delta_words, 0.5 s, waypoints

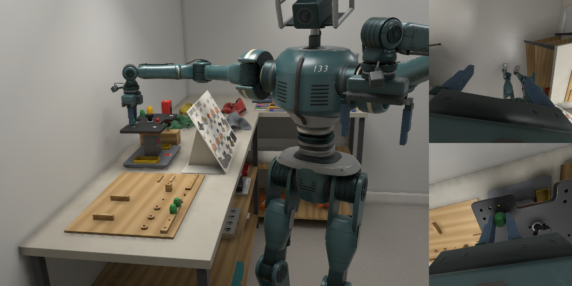R -371 469 1728, -5 100 1, 18 0 98, 23. L 325 281 846, 0 100 0, -81 0 58, 110. Base. Camera 673, -1 32 95, 100 4 0

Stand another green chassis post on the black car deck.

R down 9 tipaway 0 close 14 L right 0 B500500500
